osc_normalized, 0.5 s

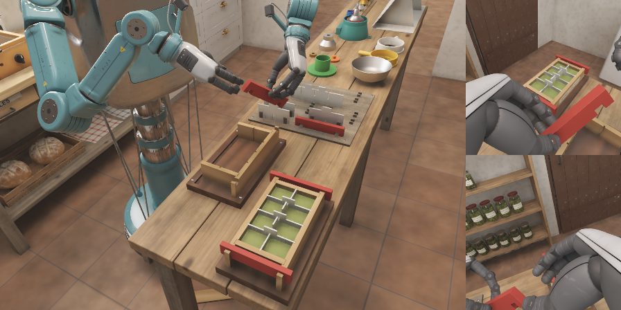R 512 -30 1095, 11 77 -62, 95 -27 -17, 28, tips 15 25 125, 24 68 126, 6 68 125. L 534 84 1023, -30 -57 -77, -95 27 17, 8, tips 15 -34 124, 24 -57 125, 6 -57 125. Base. Camera 1071 -518 1479, -59 50 -63, 68 73 -6

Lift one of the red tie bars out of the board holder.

[0.022, 0.088, -0.080, 0.023, 0.032, -0.038, 0.42, 0.000, 0.000, 0.000, 0.000, 0.000, 0.000, 0.000, 0.000, 0.000, 0.000, 0.000, 0.000, 0.000, 0.000, 0.000, 1.00, -0.006, -0.003, 0.002, 0.000, 0.000, 0.000, 0.000, 0.000, 0.000, 0.000, 0.000, 0.000]
